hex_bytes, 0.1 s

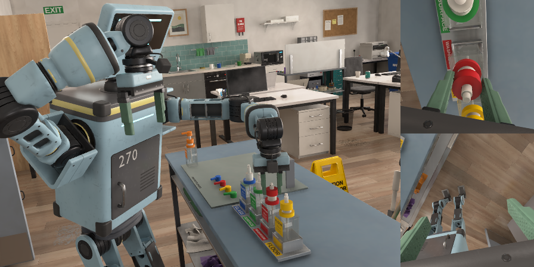R -143 180 826, 0 100 0, -49 0 -87, 110. L 192 497 1096, 0 100 1, 100 0 -5, 37. Base. Camera 1515, -2 25 97, 100 9 0

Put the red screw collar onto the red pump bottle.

8008008008008008000008018038067FE7FDAA3B52800800800
